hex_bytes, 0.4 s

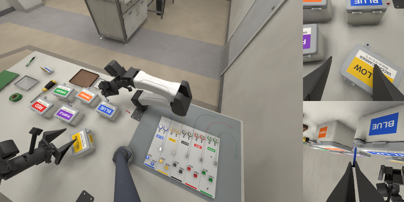R -266 522 326, -82 52 -24, 45 34 -83, 7. L -399 519 98, 36 71 60, 79 12 -61, 75. Camera 627, 0 88 48, 100 0 0

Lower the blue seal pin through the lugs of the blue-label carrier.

8117FF8157ED80F816FFF800800800800800800000
